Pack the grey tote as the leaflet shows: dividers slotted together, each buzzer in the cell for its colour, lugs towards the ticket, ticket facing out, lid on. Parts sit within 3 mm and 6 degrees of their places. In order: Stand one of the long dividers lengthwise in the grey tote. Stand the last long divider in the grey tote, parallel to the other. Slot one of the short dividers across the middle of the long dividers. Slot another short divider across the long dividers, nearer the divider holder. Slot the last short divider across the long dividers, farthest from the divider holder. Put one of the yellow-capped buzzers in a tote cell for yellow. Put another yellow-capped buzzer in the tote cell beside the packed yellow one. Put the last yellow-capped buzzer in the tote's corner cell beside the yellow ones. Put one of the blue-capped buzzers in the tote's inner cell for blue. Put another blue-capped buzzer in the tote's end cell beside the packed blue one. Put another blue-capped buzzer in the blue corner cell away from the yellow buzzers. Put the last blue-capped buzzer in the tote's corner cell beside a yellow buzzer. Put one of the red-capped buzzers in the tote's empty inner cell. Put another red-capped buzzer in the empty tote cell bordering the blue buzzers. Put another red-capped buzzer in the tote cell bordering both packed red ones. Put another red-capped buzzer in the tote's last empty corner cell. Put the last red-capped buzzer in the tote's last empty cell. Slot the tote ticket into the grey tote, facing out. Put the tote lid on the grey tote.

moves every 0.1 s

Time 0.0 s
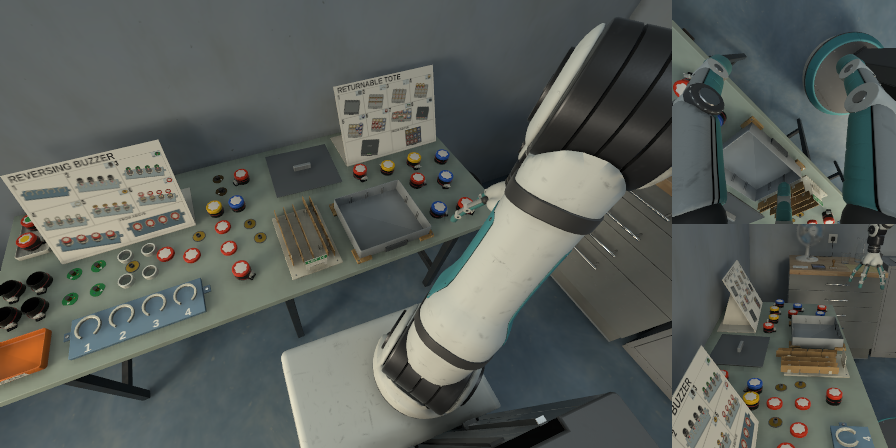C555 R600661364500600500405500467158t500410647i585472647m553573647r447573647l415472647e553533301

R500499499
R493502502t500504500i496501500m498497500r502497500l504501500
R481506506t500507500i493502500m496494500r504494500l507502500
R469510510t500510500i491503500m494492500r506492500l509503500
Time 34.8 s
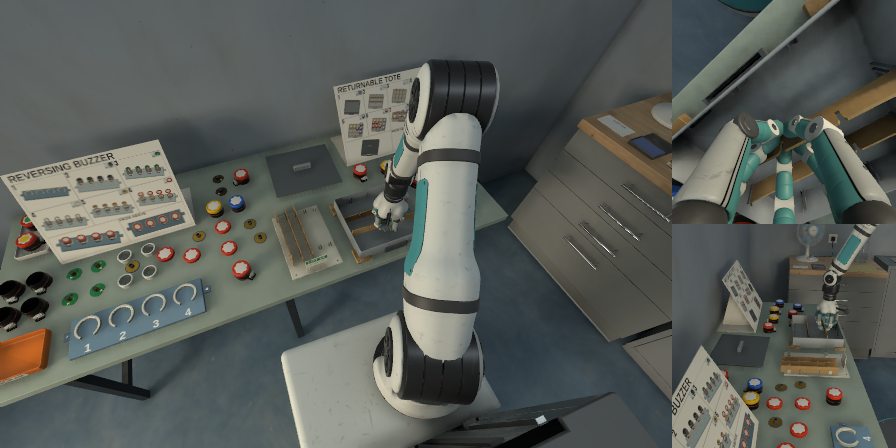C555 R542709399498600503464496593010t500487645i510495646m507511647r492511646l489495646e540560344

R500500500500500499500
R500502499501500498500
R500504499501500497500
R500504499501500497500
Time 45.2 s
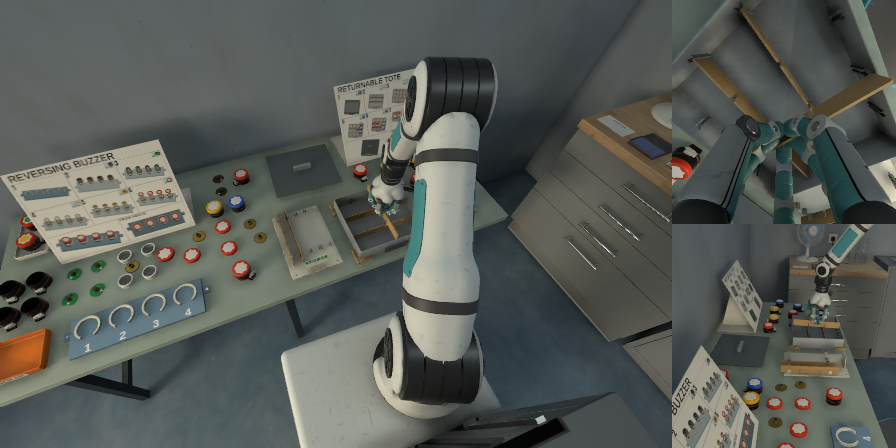C555 R540701409498600504407500463009t500489645i512495646m507511647r492511646l488495646e538558342

R500504499498500499500
R500505500497500499500
R500506500497500499500
R500507500
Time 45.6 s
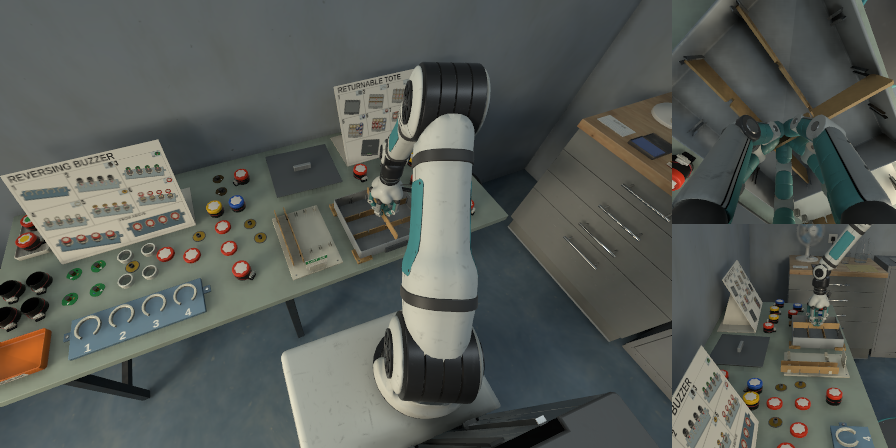C555 R540704409500600500407500463009t500489645i512495646m507511646r492511646l488495646e538561345

R500508499
R500508499
R500505499
hold
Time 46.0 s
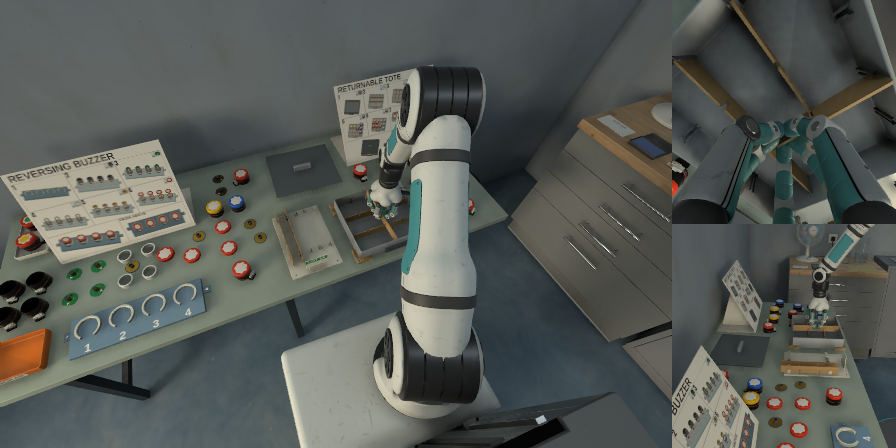C555 R540707409500600500407500463009t500489645i512495646m507511646r492511646l488495646e538563346

hold
hold
R501504500500500501500
R501510500500500502500
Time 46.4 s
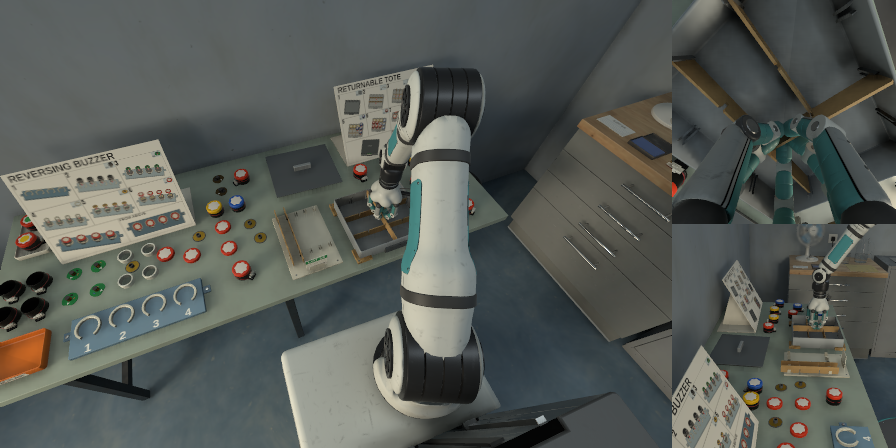C555 R540708409499600500407499463009t500489645i512495646m507511646r492511646l488495646e538564347

R501513499500500502500
R501511499500500502500
Rt500498500i500501499m500499498r501499498l500501499
R502500500501500501500t500492501i506499501m504504500r497504500l494499500
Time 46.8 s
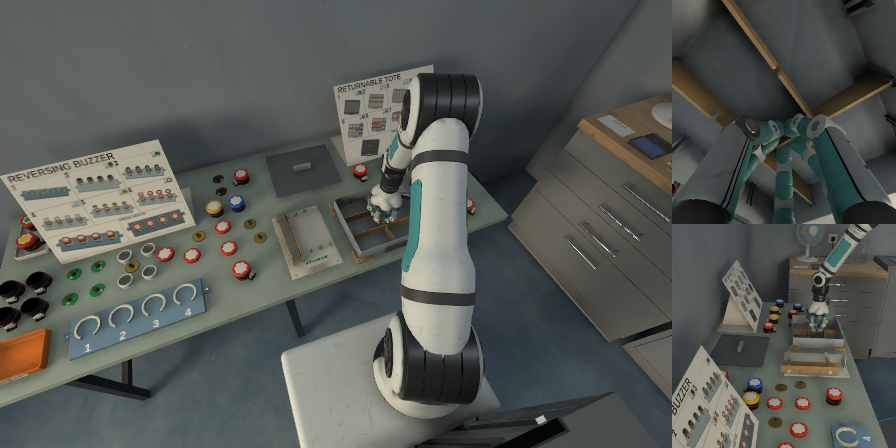C555 R540712409496600500407497463011t500487646i512495645m507511646r492511646l488495646e539567349

Rt500489501i510498501m507508500r494508500l490498501
R501498499t500491501i510498501m507508501r494508501l490498501
Rm504505501
Rt500498500i505499501r498502500
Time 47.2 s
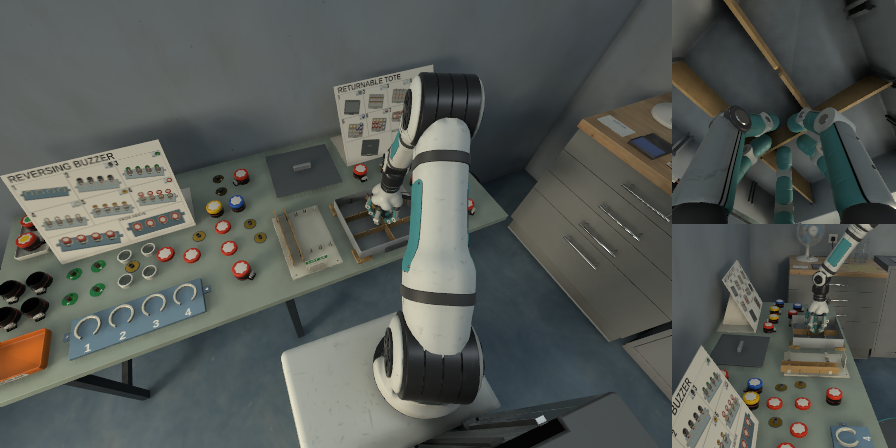C555 R540712410496600501407496463030t500477647i520493645m514519647r486519647l478493646e539567349

Ri505499501l499500500
Ri505499502
R500498499i506499502
R500488499
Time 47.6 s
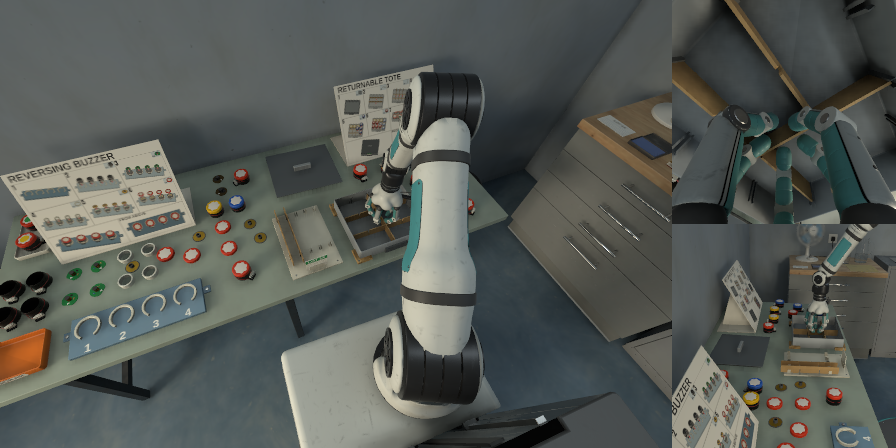C555 R540711409496600500407496463031t500476646i522493646m514519647r486519646l478493646e539567348

R499476498i506499502
R489471496500500500500i501500500
R476473494i498500499
R462483492500500499500
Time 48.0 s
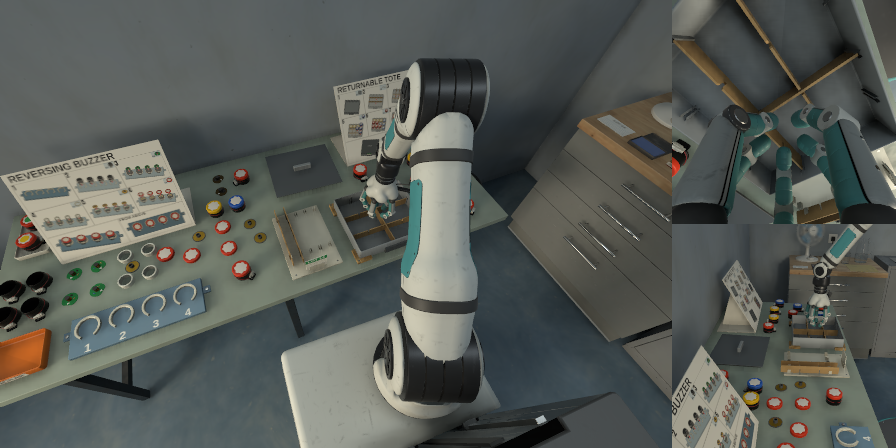C555 R533700408496600501407497463031t500476647i524492647m514519647r486519646l478493646e536559343

R453494490
R450499488
R450499488500500500500
R450499488
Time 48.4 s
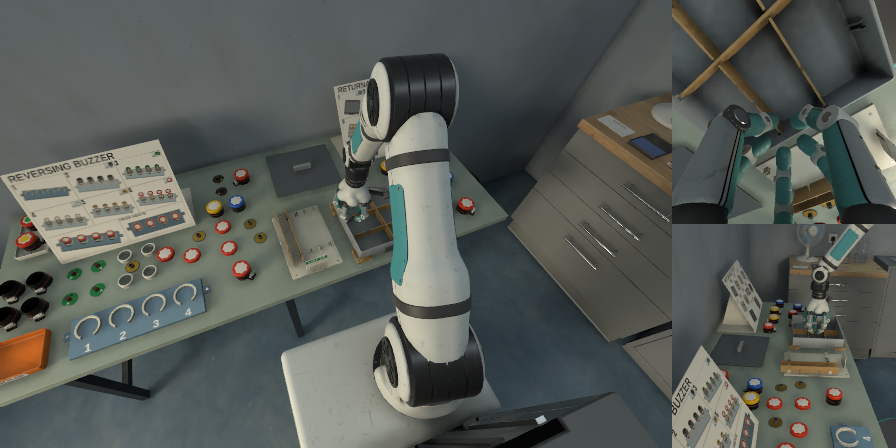C555 R511699403498600501407498463031t500476646i523492646m514519647r486519646l478493646e525557340

R450499489499500499500
R451499489
R451500489500500500500
R451500488
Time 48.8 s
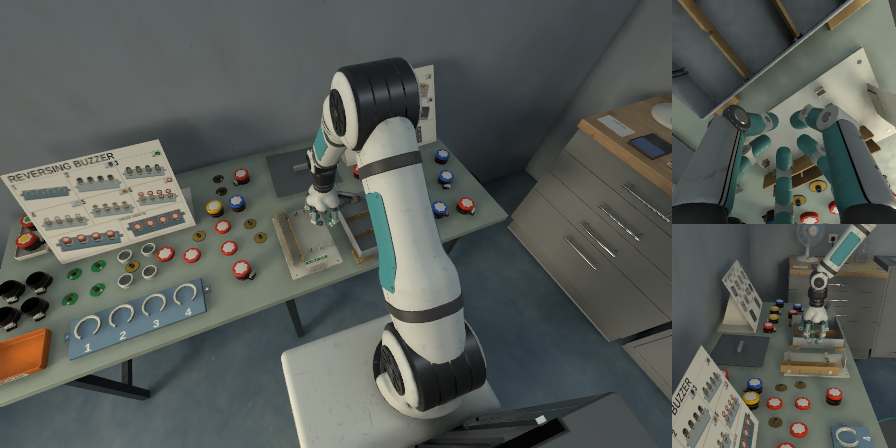C555 R489699398499600500407499463031t500476646i523492646m514519647r486519646l478493646e513557338

R451499488500500500500
R452499489
R456502490500500500500
R469510493
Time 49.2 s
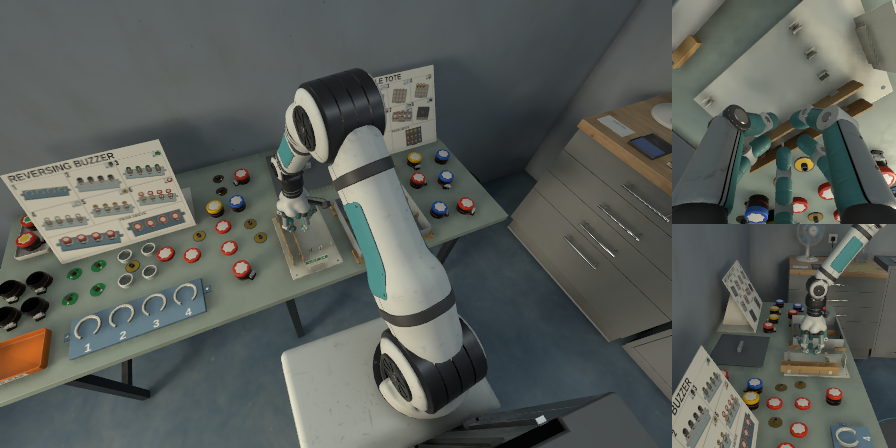C555 R468700394500600500407500463031t500476646i523492646m514519647r486519646l478493646e502560336

R484516496
R495511498
hold
hold
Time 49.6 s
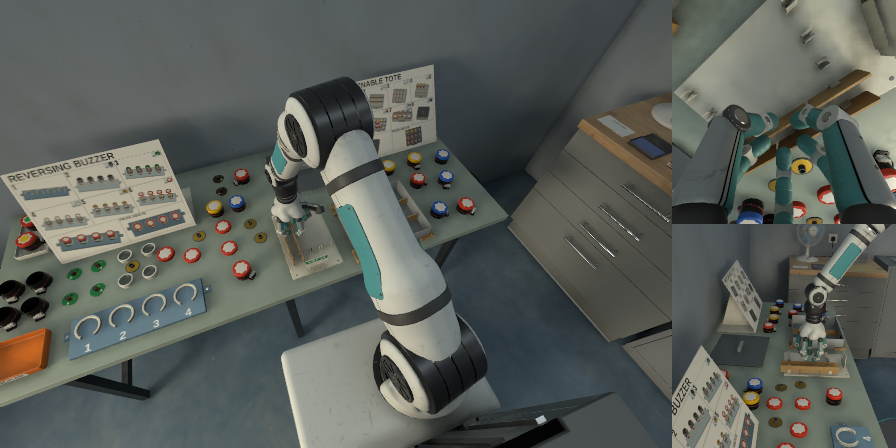C555 R465704393500600500407500463031t500476646i523492646m514519647r486519646l478493646e499563337

hold
hold
R502499500
R503499500
hold
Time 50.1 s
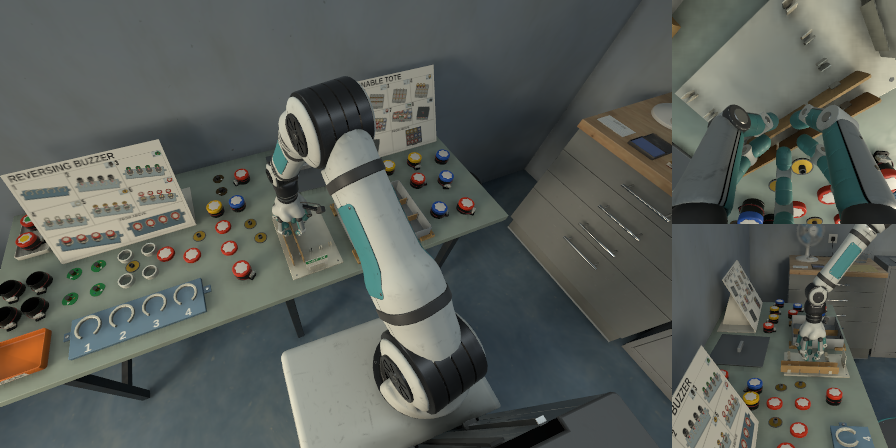C555 R466704393500600500407500463031t500476646i523492646m514519647r486519646l478493646e499563337

hold
hold
R501506500
R501513499500499500500
R501516499
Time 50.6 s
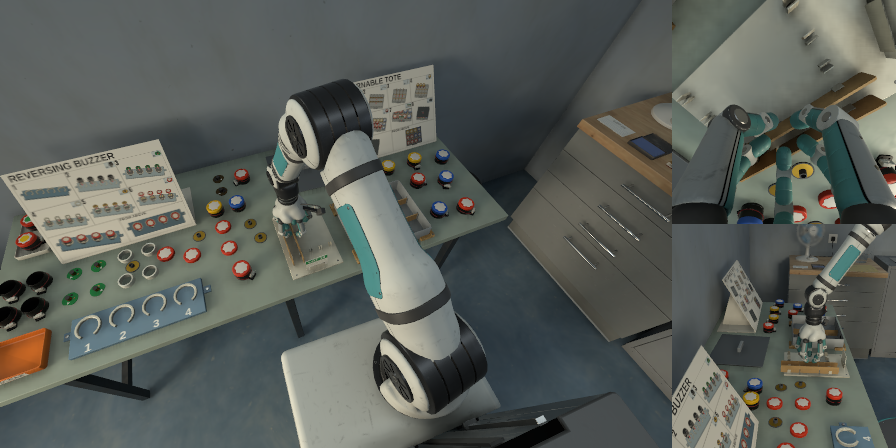C555 R466708393500600500407500463031t500476646i523492646m514519647r486519646l478493646e498565338

R501513500
R501507499
hold
hold
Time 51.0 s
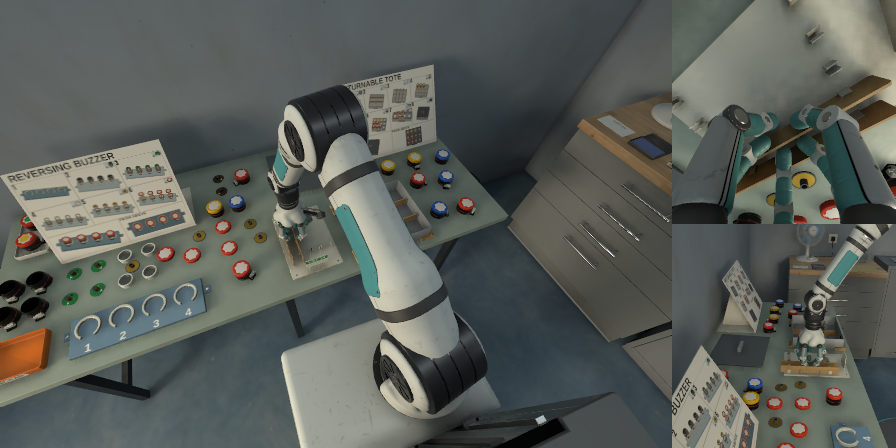C555 R466711393500600500407500462031t500476646i523492646m514519647r486519646l478493646e498568339

Rt500502500i499501500m499498499r501499500l501500500
Rt500505500i496502500m497495499r503497500l505501500
Rt500508500i493503500m495493500r505494500l508503500
Rt500506500i490503500r506492500l510503500
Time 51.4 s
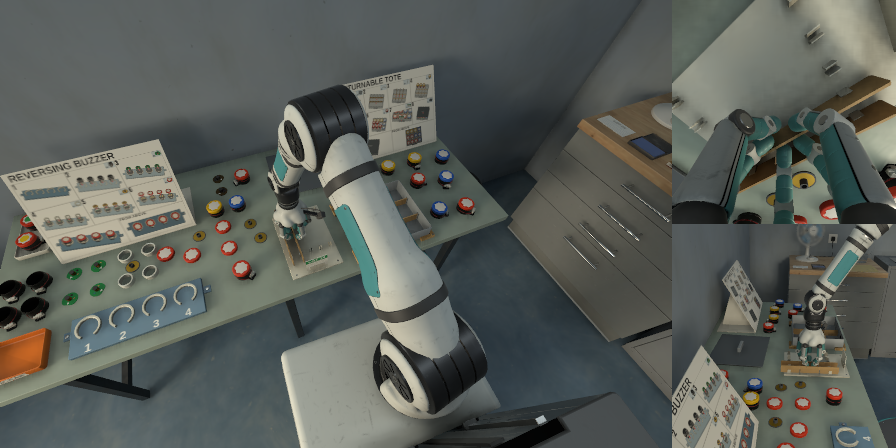C555 R466711393500600500407500462020t500483647i519494647m511514647r489515647l483494647e498568339

Rt500505500i495501500r503496500l505502500
Rt500504500i495501500m497496500r503496500l504502500
Rt500502499i497501498m497497498r502497498l503501498
Rt500501498i496502497m497496497r503496497l505502497
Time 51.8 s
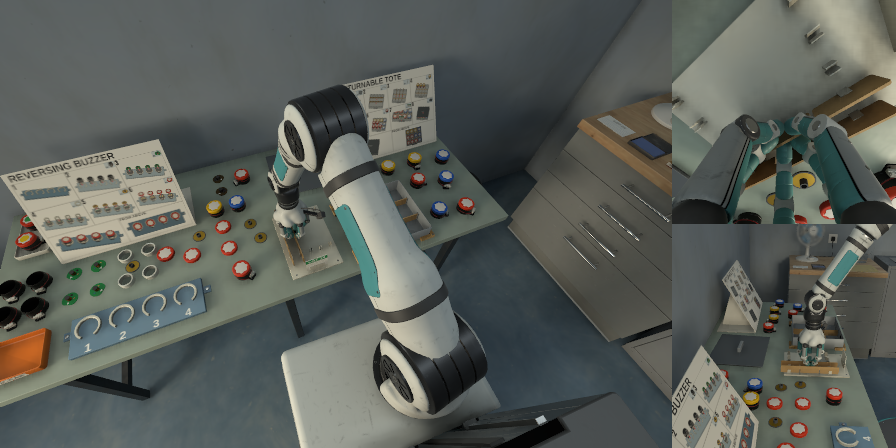C555 R466711393500600500407500462011t500487646i513495646m508512647r492511646l487495647e498568339

Rt500503498i495502497m496494496r503495497l506503497
Rt500503499
Rm497495498
hold
hold
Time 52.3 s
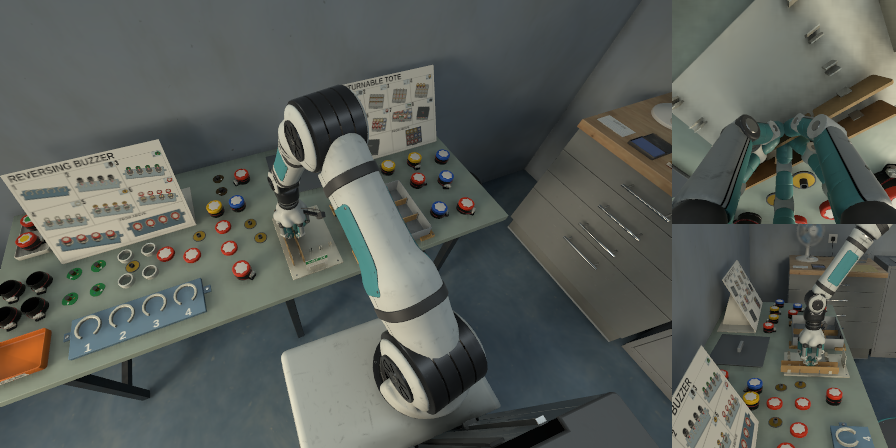C555 R466711393500600500407500462009t500488645i512495646m507511647r493511646l488495647e498568339

R502487500
R502474500
R504465500
R510463501
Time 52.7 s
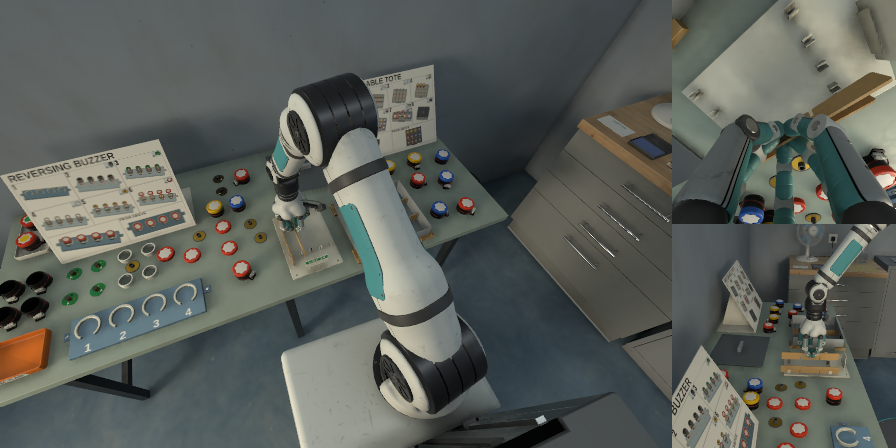C555 R467700394500600500407500462009t500488645i512495646m507510647r493511646l488495646e500562336

R525473504
R541487506501500500500
R549496508
R551498508501500500500
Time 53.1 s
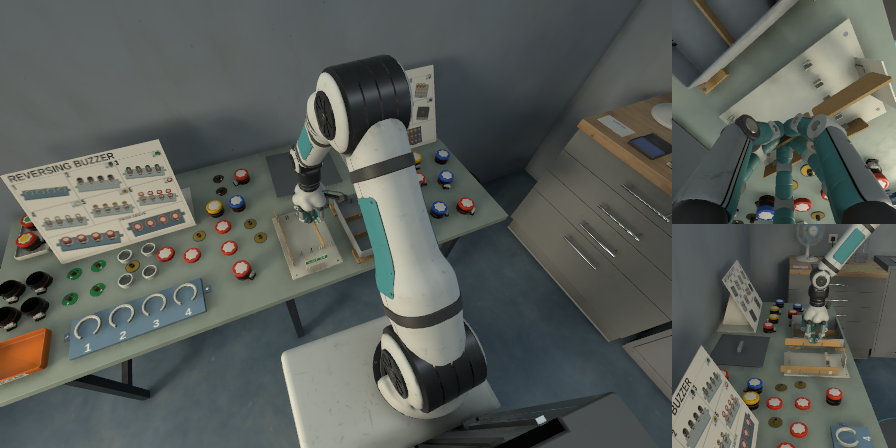C555 R484695397499600501407500462009t500488645i512495646m507510647r493511646l488495646e509555334

R551499508501500501500
R551499508
R551499508502500500500
R550499508
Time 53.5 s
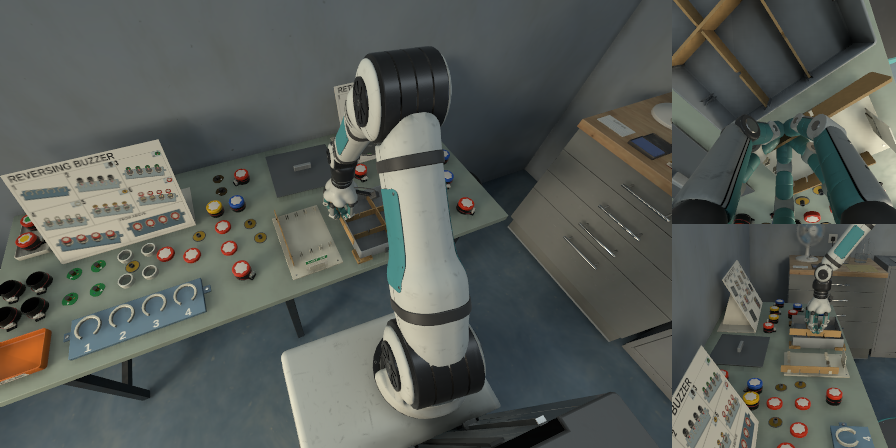C555 R507695400498600503407500462009t500488645i512495646m507510647r493511646l488495646e520553336

R549499507501501500500
R546500507501501500500
R535504505501500500500
R523507503
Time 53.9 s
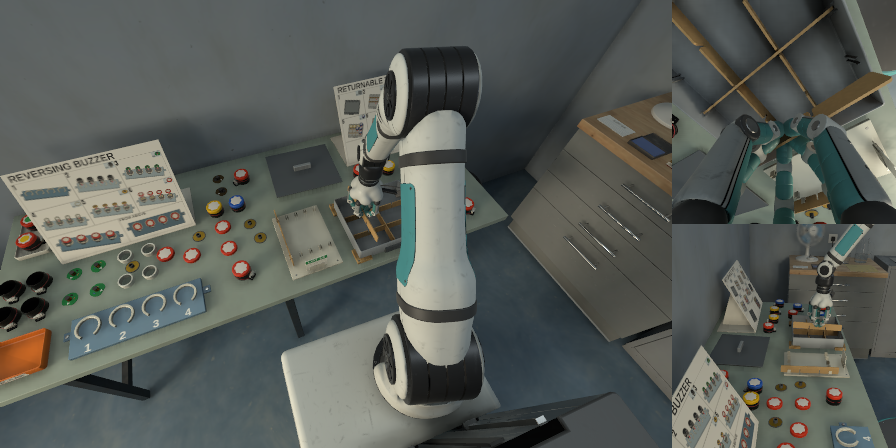C555 R524696403497600504407499463009t500488645i512495646m507510647r493511646l488495646e529553337

R511505501
hold
hold
hold
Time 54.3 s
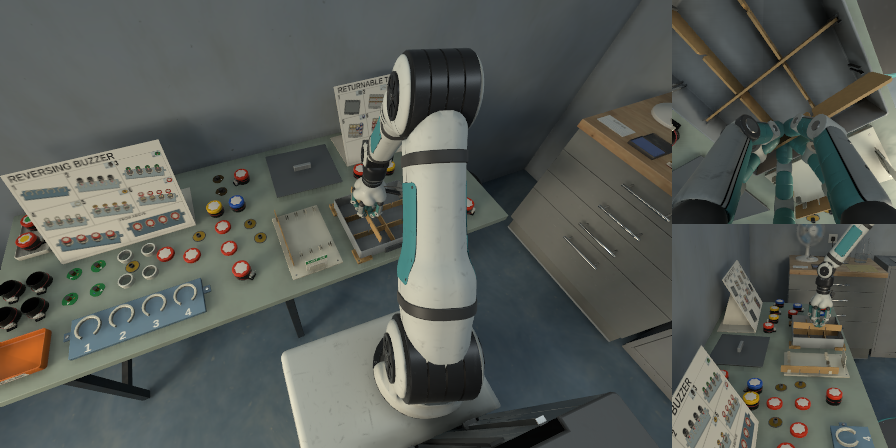C555 R525697404498600504407500463009t500488645i512495646m507510647r493511646l488495646e531554338

R501499499501500500500
R500501499501501500500
R500504499501502500500
R500506498
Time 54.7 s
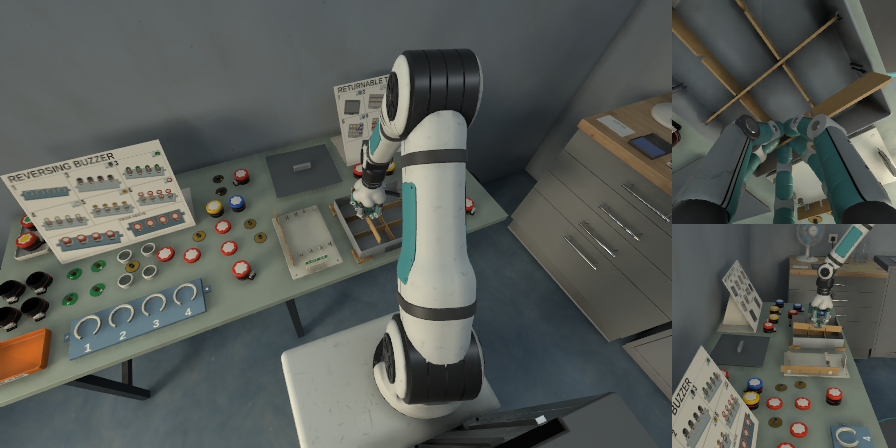C555 R525698404498600506407500464009t500488645i512495646m507510647r493511646l488495646e531554339

R500506498
R500506498
R501505498499500500500
R501504498498500499500
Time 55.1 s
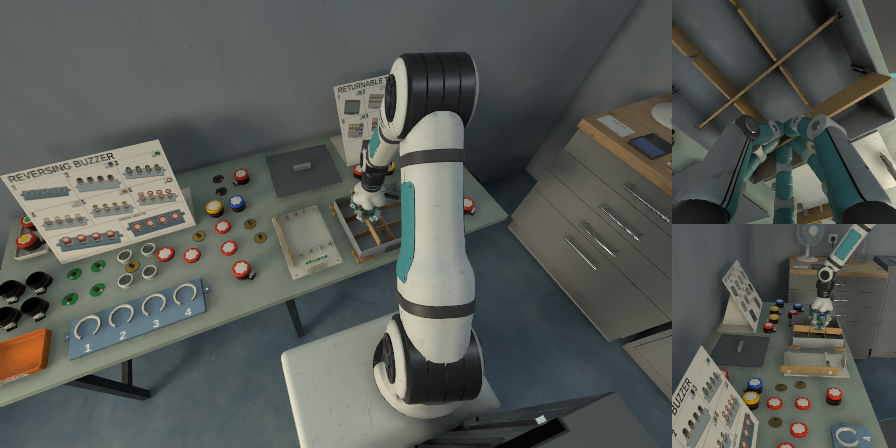C555 R525701403498600505407500464009t500488645i512495646m507510647r492511646l488495647e530556340

R501504500497500499500
R500505500497500499500r503496498
R500506500498500499500
R500508500
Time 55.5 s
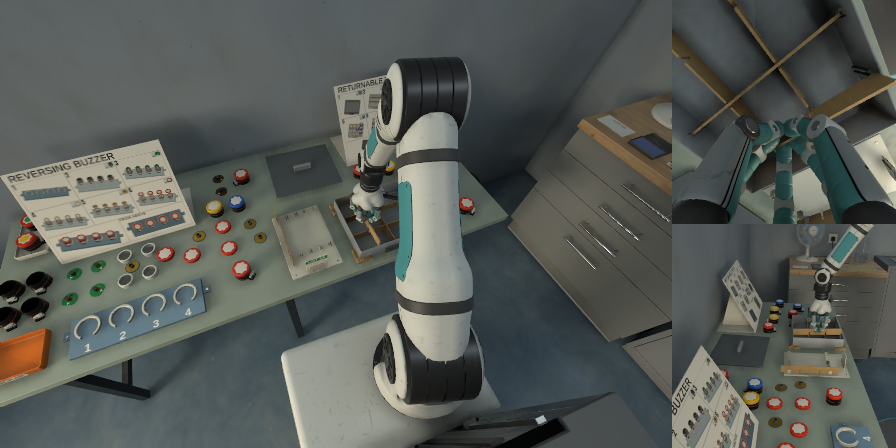C555 R525704403500600501407500464009t500488645i512495645m507510647r492511646l488495647e530558342

R500509499
R501506499
R501502499
hold
hold
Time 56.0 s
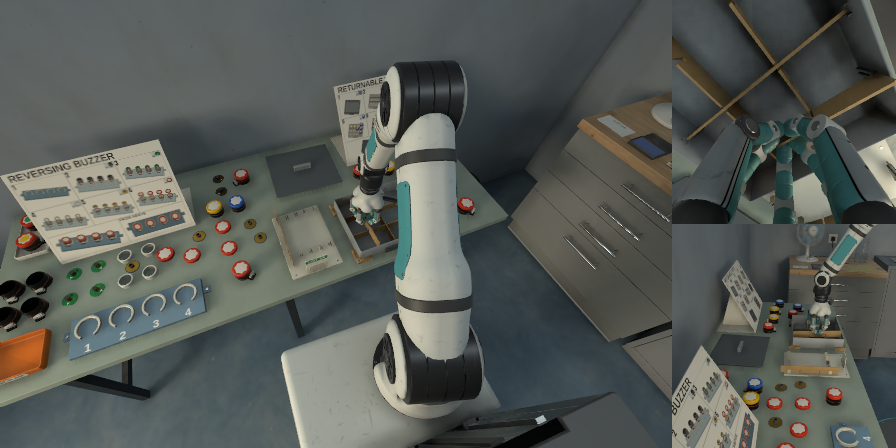C555 R525706403500600501407500464009t500488645i512495645m507510647r492511647l488495647e530560344

R500505499501500501500
R501511499502500501500
R501513499503500501500
R501512499503500501500
